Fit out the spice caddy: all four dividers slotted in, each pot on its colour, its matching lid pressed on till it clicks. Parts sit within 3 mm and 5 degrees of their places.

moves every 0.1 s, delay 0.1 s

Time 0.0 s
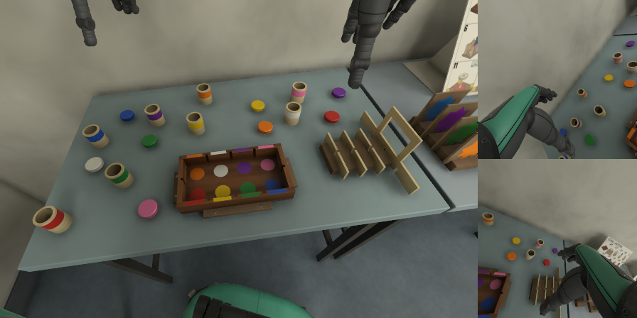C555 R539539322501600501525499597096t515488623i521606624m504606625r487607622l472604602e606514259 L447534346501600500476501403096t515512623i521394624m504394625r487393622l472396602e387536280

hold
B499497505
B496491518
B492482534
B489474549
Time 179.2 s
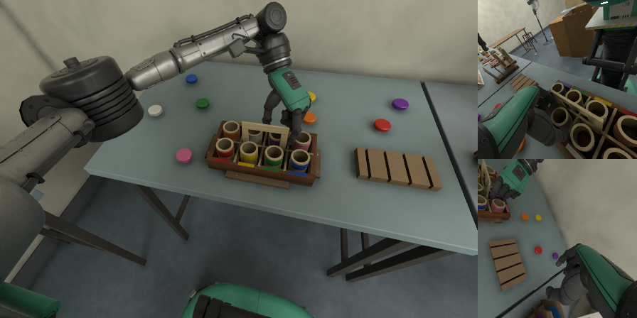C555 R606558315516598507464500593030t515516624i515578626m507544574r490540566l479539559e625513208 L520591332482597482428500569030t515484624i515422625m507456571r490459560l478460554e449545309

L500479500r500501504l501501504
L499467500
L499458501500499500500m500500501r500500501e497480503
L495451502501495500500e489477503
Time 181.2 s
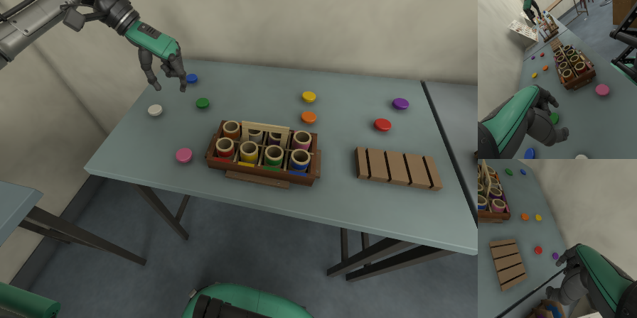C555 R606558315516598507464500593030t515516624i515578626m507544574r490540566l479539559e625514207 L453578362498600495400498509030t515484624i515422625m507457574r490460566l479461559e400539294

L460530517504489499500
L470527512504491500500
L481522507502494500500
L491513504501497500500
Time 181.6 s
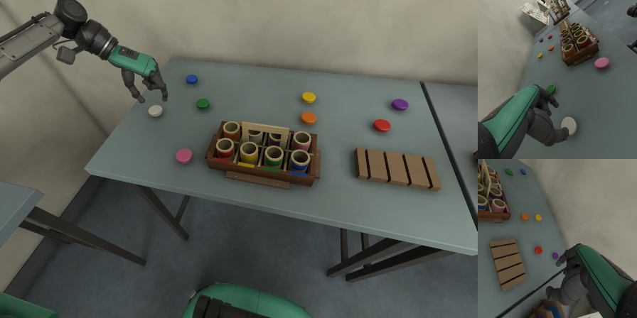C555 R606559315516598507464500593030t515516624i515578626m507544574r490540566l479539559e625514207 L436592369500600499400500493030t515484624i515422625m507457574r490460566l479461559e396541290

L498506501
L501502500
hold
hold
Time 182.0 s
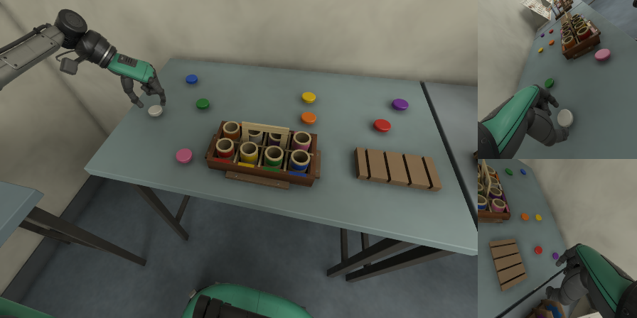C555 R606559315516598507464500593030t515516624i515578626m507544574r490540566l479539559e625514207 L434595370500600500400500490030t515484624i515422625m507457574r490460566l479461559e396543290

L500502499
L501505499
L501510499
L500513499
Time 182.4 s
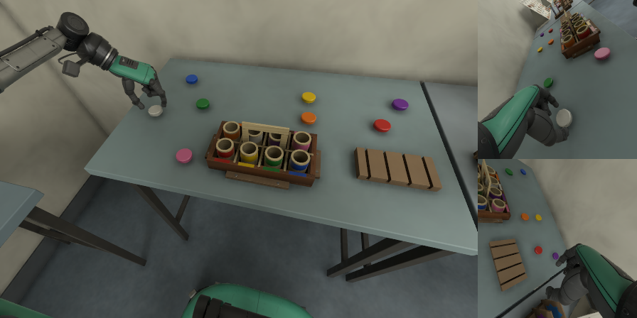C555 R606559315516598507464500593030t515516624i515578626m507544574r490540566l479539559e625514207 L434597370500600500400500490030t515484624i515422625m507457574r490460566l479461559e396543290

L500510499
L500505500
L500502500
hold
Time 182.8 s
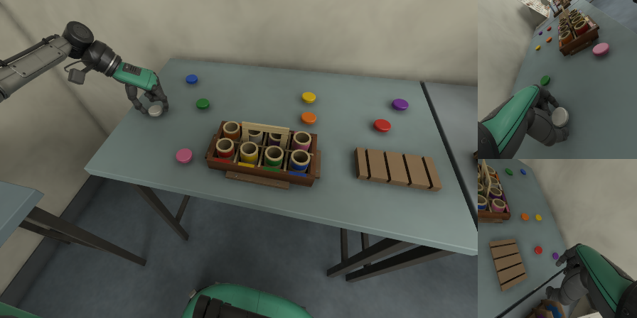C555 R606558315516598507464500593030t515516624i515578626m507544574r490540566l479539559e625513207 L434601370500600500400500490030t515484624i515422625m507457574r490460566l479461559e397544290

hold
L500499500
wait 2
Lt500495500i500505500
hold
Li500505500
